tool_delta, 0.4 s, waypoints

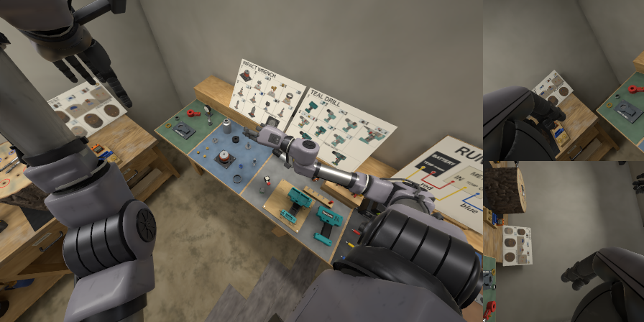R 70 550 441, -30 53 79, -91 -41 -7, 96, tips 15 -12 123, 26 105 124, 5 106 125, -11 40 66, -27 38 59. L -273 227 309, 0 100 0, 67 0 -74, 96, tips 15 12 123, 26 -105 124, 5 -106 125, -16 -106 122, -40 -102 103. Base. Head -42 61. Camera 1725, 0 87 49, 100 0 0

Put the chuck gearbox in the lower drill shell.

R484437519540515568500t500500500i500500500m500500500r500500500l500500500 L500500500 B500500500
